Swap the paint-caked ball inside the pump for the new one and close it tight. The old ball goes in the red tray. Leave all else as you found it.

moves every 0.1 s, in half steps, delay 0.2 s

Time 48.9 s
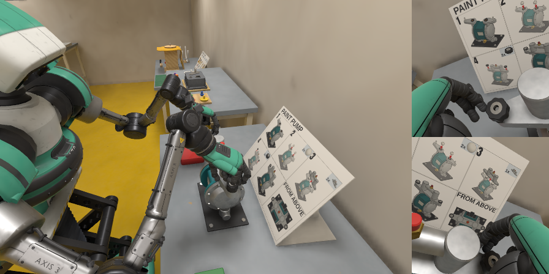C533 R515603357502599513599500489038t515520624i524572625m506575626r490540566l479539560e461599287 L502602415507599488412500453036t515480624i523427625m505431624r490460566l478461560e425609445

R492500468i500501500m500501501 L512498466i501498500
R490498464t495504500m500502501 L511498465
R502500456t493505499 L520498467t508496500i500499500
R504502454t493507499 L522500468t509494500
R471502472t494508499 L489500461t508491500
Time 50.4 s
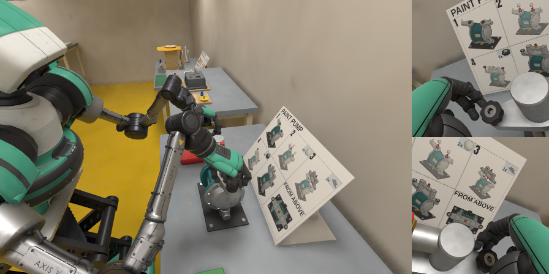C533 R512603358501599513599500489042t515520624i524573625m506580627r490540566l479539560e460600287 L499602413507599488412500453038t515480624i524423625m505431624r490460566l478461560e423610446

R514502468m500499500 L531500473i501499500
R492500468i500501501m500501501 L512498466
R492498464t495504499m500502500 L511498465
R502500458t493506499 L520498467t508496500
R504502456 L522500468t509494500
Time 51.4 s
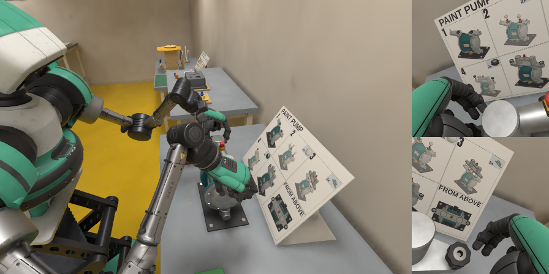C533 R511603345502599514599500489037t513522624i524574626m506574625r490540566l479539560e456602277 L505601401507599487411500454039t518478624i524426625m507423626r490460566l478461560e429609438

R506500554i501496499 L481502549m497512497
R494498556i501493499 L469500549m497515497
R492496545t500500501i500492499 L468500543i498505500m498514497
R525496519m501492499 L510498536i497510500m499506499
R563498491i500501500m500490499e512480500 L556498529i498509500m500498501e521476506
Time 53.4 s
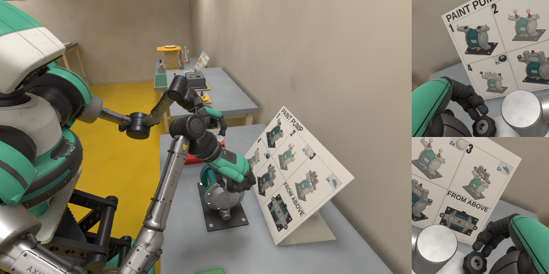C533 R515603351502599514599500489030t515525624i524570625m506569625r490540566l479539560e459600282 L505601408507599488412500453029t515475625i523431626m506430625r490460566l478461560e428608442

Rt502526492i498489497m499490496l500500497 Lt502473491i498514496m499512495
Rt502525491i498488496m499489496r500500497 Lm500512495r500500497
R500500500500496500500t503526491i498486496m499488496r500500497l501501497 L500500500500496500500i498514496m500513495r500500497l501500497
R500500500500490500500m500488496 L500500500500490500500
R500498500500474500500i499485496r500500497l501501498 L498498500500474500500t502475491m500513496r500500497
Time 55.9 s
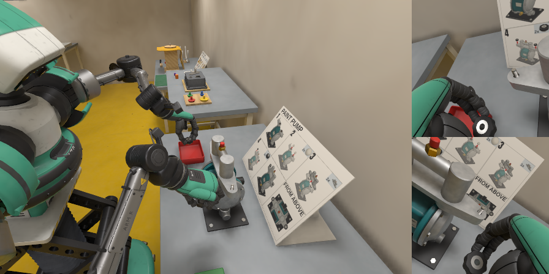C533 R493613340498599514599500514025t515527624i524568625m506567624r490542556l478542551e440605259 L480612410510599490427500432025t516473624i524433625m506432625r490458556l478459551e418561475

R485612505500528500500 L490608490500528500500e487540506
R489602504498516500500 L493600495500516500500e496540499
R496586501498508500500 L496586497500508500500e503534494
R500566498 L500568500e505526493
R500546498 L502546500498500498500
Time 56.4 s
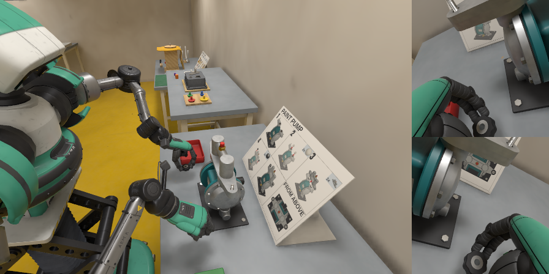C533 R489642342501599514599500489025t515527624i524568625m506567624r490542556l478542551e430613260 L477640407506599488412500453025t516473624i524433625m506432625r490458556l478459551e415571475

R498530500 L500528500t501474491m499511496r499499499l500499500
R498516500 L500516500
hold
hold
Rt503525491i498487496m500490497r500501500 Lt502475492i499512497
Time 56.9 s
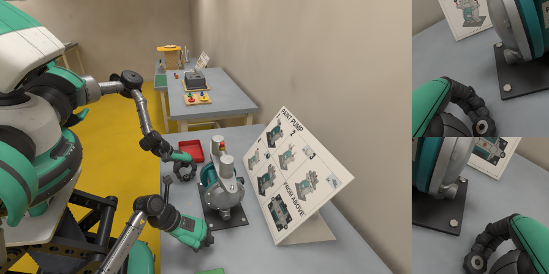C533 R489651342502599514599500488025t515527624i524568625m506567624r490542556l478542551e428614260 L477650407507599487412500453025t515473624i523433625m505432625r489457556l478458551e416575474

Rt501512497i499494499m500495499 Lt501488497i499506499m500505498
R500500500t500499500i500501500m499500500r500499500 L500498500t500501500i499500500m500500501
Rm500501500r500499500 L500496500i500499500m500499500
R500496500t500499500i500502500m500502500 L500494500t500502500i500498500m500499500
R500486500t500499500i500502500m500502500 L500486500t500501500i500498500m500498500
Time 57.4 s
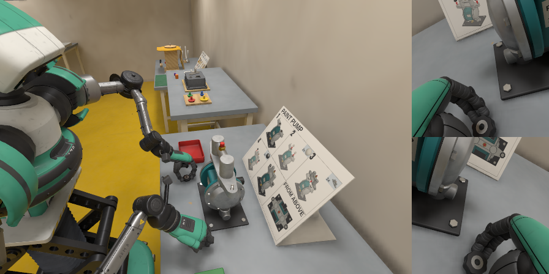C533 R489651342502599514599500488028t515526624i524569625m506568625r490542556l478542551e428614260 L477650407507599487412500453028t515474624i523432625m505431626r489457556l478458551e416575474

R500470500t500497500i500503500m500503500 L500474500t500503500i500497500m500497500
R500446498498496498500t500490500i500509500m500509500r500498502l500499501 L500452500t500510500i500491500m500491500r500501502l500500502
R503426496496492497500t500485500i500514500m500514500r500499506l500498505 L502432498t500515500i500486500m501486500r500502506l501502505e497470508
R510418490489480492500t500482500i500517500m500518500l500499504 L505408493505502495500t500518500i500482500m501483500r500501505l501503505e503458505
R520420481482470487500t500486500r500500504l500500505 L509390485508506489500t500515500i500485500m501485500r501503505l501502505
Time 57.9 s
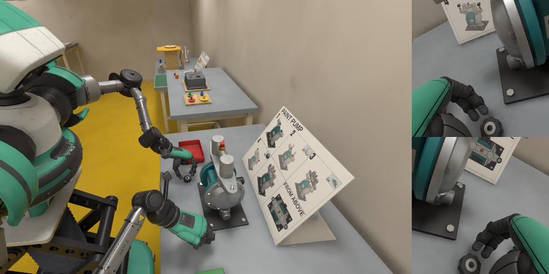C533 R489643342502599513600499490040t515520624i524576625m506575625r490541557l478541551e431612260 L477642407507599487412500453040t515480624i524425625m505425625r489458557l478458552e415571476

R525426476477462483500r500500502l501499504 L512380478509508485500i500491500r501502504l500500503
R523436474477458482500r500500502l501499504 L513378472511508484500i500497500m500496500l500500503
R525440474477458482500i499500500 L516374470511508482500r500500502e526450482
R525440474477458482500r500500502 L518376471512510480500r500499502l501501502e521444484
R525442474475458481500r500500502l500500501 L522380467514510478500e527446476
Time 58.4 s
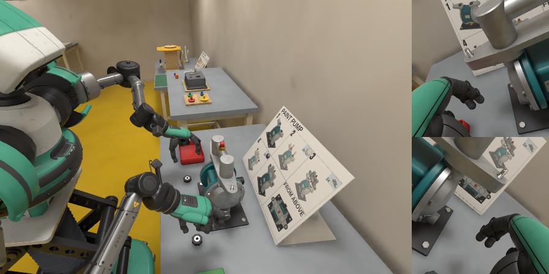C533 R495624336515599498597486522072t515503624i524590625m506590625r490541563l479539558e436600252 L480612403518598495410514459075t515498624i524408626m506408626r491461564l478460558e418559474

R524442472475456481500 L531390463514510478500e532450469
R524442472477456482500 L549414452515512476500
R524442472477458482500 L565438445515512474500
R525442472477458482500 L576466441515512474500
R526442470477458482500 L582484440515512476500
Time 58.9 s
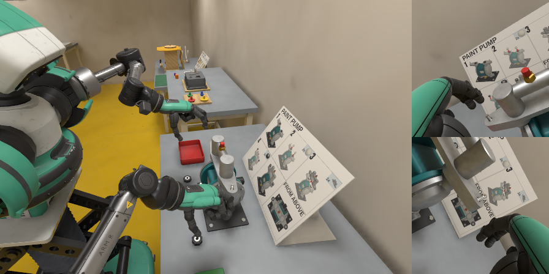C533 R502608328535592486577480561072t515503624i523590625m506590625r490541565l479539560e433585243 L490585393537593504412537471075t515498624i524408626m506408626r491460566l479461560e428548465

R524442470477458480500 L575502447514510478500e545496445
R522446471479460482500 L561514456512508480500
R518456477483466485500 L538524472506506487500
R513468484486476489500 L516530489
R507482493493486495500 L504522499
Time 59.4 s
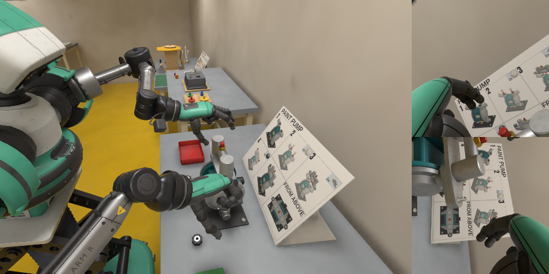C533 R509594321556581485545485588072t515503624i523590625m506590625r490541566l479539560e427571236 L509583380554583511418555484075t515498624i524408626m506408626r491460566l479461560e439548452

R502492498
hold
hold
L496512499498502500500t500496500i500502500m500502500
L494526499t500491500i500508500m500508500
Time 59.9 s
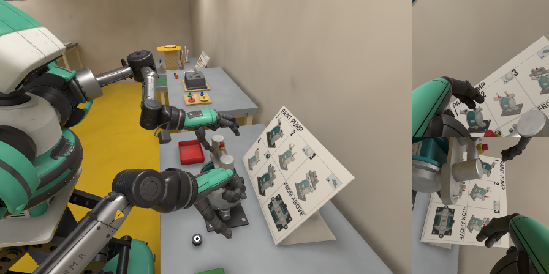C533 R511591320560579486537488592072t515503624i523590625m506590625r490541566l479539560e426569236 L510586379555583511419556485075t515498624i524408626m506408626r491460566l479461560e440549452

L494536499498504500500t500487500i500511500m500512500
L496538499t500488500i500511500m500512500
L498534500498502502500t500489500i500511500m500512500e502514498
L498528500t500490500i500512500m500512500e503506496
L498516500500500500500t500491500i500512500m500513500
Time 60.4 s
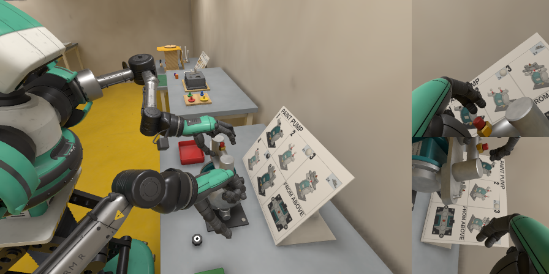C533 R511591320560579486537488592072t515503624i523590625m506590625r490541566l479539560e426569236 L509594378555583508418556486051t515485624i524419626m506420626r491460566l479461560e440554452

Lt500491500i500513500m500513500
L500500500t500491500i500511500m500506500
Li500502499m500502499
Lt501496498i499503498m500504497l500500499
Lt502485495i498508497m500510496r500500497l500500498
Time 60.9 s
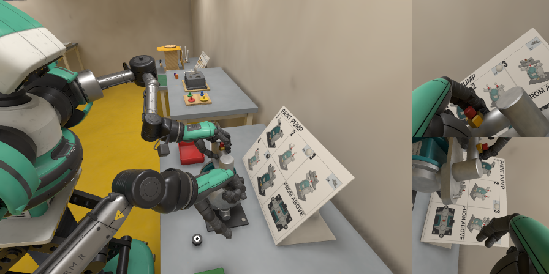C533 R511591320560579486537488592072t515503624i523590625m506590625r490541566l479539560e426569236 L509597378555583508418556485024t515474625i524435626m506434626r491460566l479461560e440554452

Lt503477491i498515495m500515494l501500497
hold
Lt503475491i498515495m499515494r500500497l501499497
Li498514496
Lr499500497l500500498
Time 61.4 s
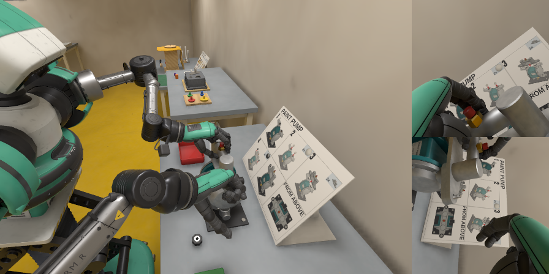C533 R511591320560579486537488592072t515503624i523590625m506590625r490541566l479539560e426569236 L509597378555583508418556485021t515472623i524435625m507435625r491460563l480461557e440554452

Lr499500497l500500498
Lr500502498l500500498
Lr500502499
hold
hold
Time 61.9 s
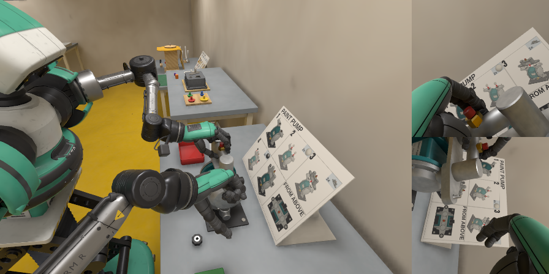C533 R511591320560579486537488592072t515503624i523590625m506590625r490541566l479539560e426569236 L509597378555583508418556486021t515472624i523435625m506435625r490461559l479460553e440554452

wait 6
L498488500
L498478500
L498468500
L498462500
L498452500
L497446504e491474504
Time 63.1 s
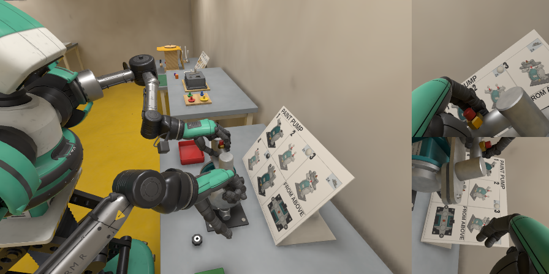C533 R511591320560579486537488592072t515503624i523590625m506590625r490541566l479539560e426569236 L509593378555583508418556486021t515473624i523436625m506437625r490462559l479460553e439552453

L494442521e480472519
L488442543e464474540
L479460571e446490563
L473478593e429502574
L471496604500498502500e416514582
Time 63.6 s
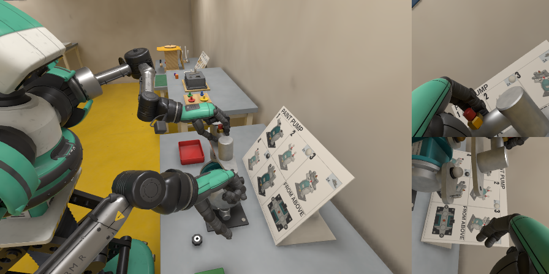C533 R511591319560579486537488592072t515503624i523590625m506590625r490541566l479539560e426569236 L508580384555583508418556486021t516473624i523437625m506437625r490462559l479460553e432547461

L471496604e407514576
L471498602e400520569
L469498602e393526560
L471496602500500500500e387524550
L471496602
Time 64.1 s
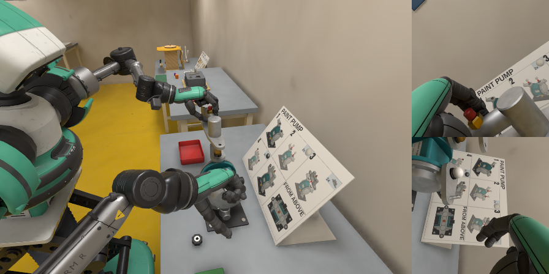C533 R511591320560579486537488592072t515503624i523590625m506590625r490541566l479539560e426569236 L500579411555583508418556485021t516473624i523437625m506437625r490462559l479460553e407552479

L471496602500500502500
L469498600
L473498591
L478496577
L483496558
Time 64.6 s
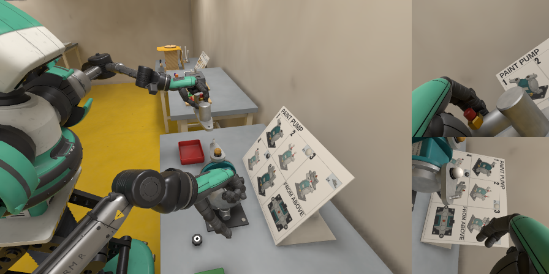C533 R511591320560579486537488592072t515503624i523590625m506590625r490541566l479539560e426569236 L493578438555583508418556485021t516473624i523437625m506437625r490462559l479460553e378559486

L489496537
L493498517
hold
hold
hold
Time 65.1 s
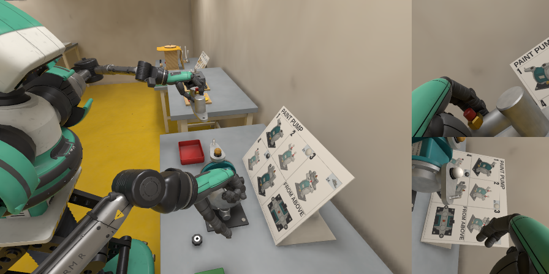C533 R511591320560579486537488592072t515503624i523590625m506590625r490541566l479539560e426569236 L490578449555583508418556485021t516473624i523437625m506437625r490462559l479460553e369562485

hold
hold
hold
L498496498
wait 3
R498500512
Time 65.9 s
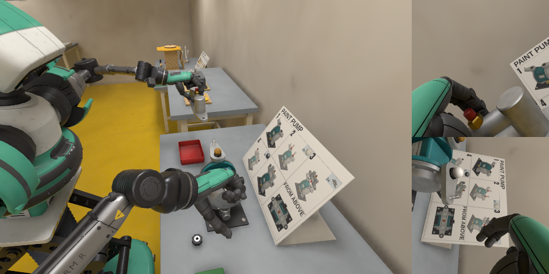C533 R511591320560579486537488592072t515503624i523590625m506590625r490541566l479539560e426569236 L490578449555583508418556485021t516473624i523437625m506437625r490462559l479460553e370562485

R497500528498498500500
R496502552498496498500
R495504570
R494504588500496498500e574562562
R492502600498494498500
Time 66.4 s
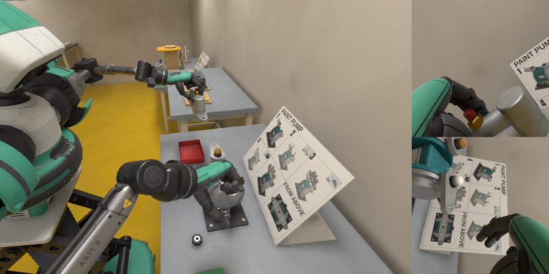C533 R510591329561578487535488593072t515503624i523590625m506590625r490541566l479539560e435580242 L489578449555583508418556485021t516473624i523437625m506437625r490462559l479460553e370562485

R493502604498492498500
R493502604500492498500
R491502604500494498500
R491502604498494498500
R491502604498492498500
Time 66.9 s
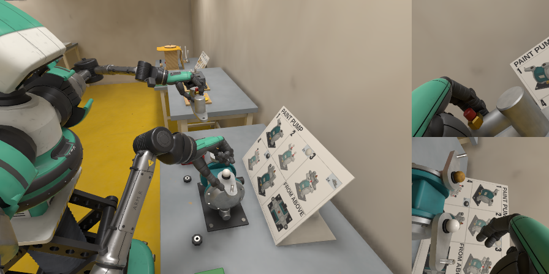C533 R508592356563577490530488595072t515503624i523590625m506590625r490541566l479539560e454592264 L490578449555583508418556485021t516473624i523437625m506437625r490462559l479460553e370562485

R493502602500492498500
R494504597500494498500
R494508590500494498500
R496516579
R498522567500496498500
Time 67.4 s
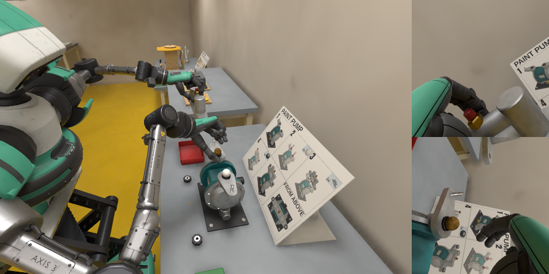C533 R507593383564576492525489596072t515503624i523590625m506590625r490541566l479539560e464594287 L490578449555583508418556485021t516473624i523437625m506437625r490462559l479460553e370562485

R500522545
R499520526
R500512512
hold
hold
